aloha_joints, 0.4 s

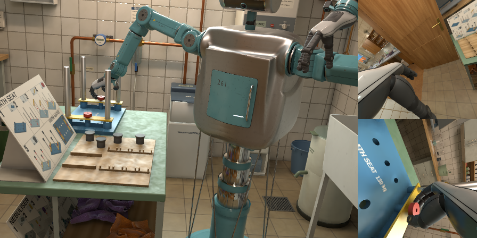R joints 19 109 -84 94 22 -33 103, 124 -770 85, -39 -30 -87, 61 -79 0, 33, tips 15 23 125, 21 71 125, 4 71 125. L joints 88 77 -27 118 99 -106 27, 354 360 474, 1 0 -100, -97 26 -1, 96, tips 15 12 123, 21 -106 124, 4 -106 125. Torso joints 356. Base. Camera 1266 641 610, -75 -58 -33, -63 77 8
[1.537, 1.339, -0.475, 2.056, 1.723, -1.858, 0.465, 1.00, 0.015, 0.012, 0.123, 0.021, -0.106, 0.124, 0.004, -0.106, 0.125, 0.332, 1.909, -1.473, 1.636, 0.376, -0.575, 1.793, 0.34, 0.015, 0.023, 0.125, 0.021, 0.071, 0.125, 0.004, 0.071, 0.125, 0.356, 0.000, 0.000, 0.000]

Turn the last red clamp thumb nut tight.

[1.538, 1.336, -0.476, 2.057, 1.722, -1.860, 0.467, 1.00, 0.015, 0.012, 0.123, 0.021, -0.106, 0.124, 0.004, -0.106, 0.125, 0.283, 1.877, -1.343, 1.531, 0.876, -0.652, 1.699, 0.17, 0.017, 0.039, 0.121, 0.021, 0.063, 0.123, 0.005, 0.066, 0.123, 0.356, 0.000, 0.000, 0.000]
